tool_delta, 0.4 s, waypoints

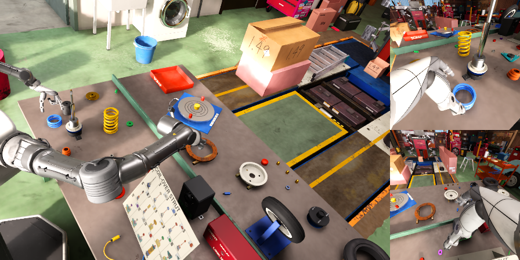R 163 933 915, -7 87 49, 100 4 6, 104, tips 9 -10 133, 25 112 135, 7 113 135, -11 113 131. L -570 1282 1348, 23 85 -48, -90 0 -44, 60, tips 10 1 134, 16 -104 136, 7 -47 80, -11 -43 71. Base. Camera 2171, 15 68 72, 98 -21 0

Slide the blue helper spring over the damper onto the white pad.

R500500500 L493500558500499500500t500500500i500500500m500500500r500500500 B500500500
